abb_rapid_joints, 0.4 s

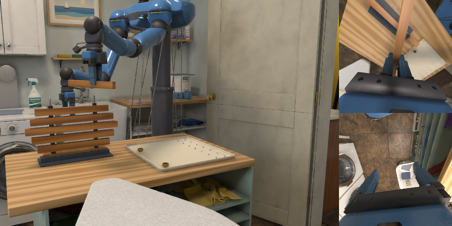R joints -22 28 77 0 -105 26, 562 -18 967, 0 0 -100, 7 100 0, 94. L joints 26 64 46 0 -110 80, 670 500 1170, 0 0 -100, -96 -26 0, 17. Torso joints 780. Base. Camera 1295 1641 1245, -66 -73 -16, -74 67 0
T_ROB_R: MoveAbsJ [-22.2,28.4,76.9,0.1,-105.4,26.3], vmax, fine, tool0;
T_ROB_R: g_MoveTo 94.0;
T_ROB_L: MoveAbsJ [25.8,64.5,45.5,0.1,-109.9,79.6], vmax, fine, tool0;
T_ROB_L: g_MoveTo 17.1;
Set_torso [779.6];
Set_base [0.0,0.0,0.0];

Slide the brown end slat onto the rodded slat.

T_ROB_R: MoveAbsJ [-22.2,28.4,77.0,0.1,-105.4,26.3], vmax, fine, tool0;
T_ROB_L: MoveAbsJ [23.7,64.9,44.4,0.0,-109.3,99.2], vmax, fine, tool0;
T_ROB_L: g_MoveTo 0.0;
Set_base [0.2,0.0,0.0];
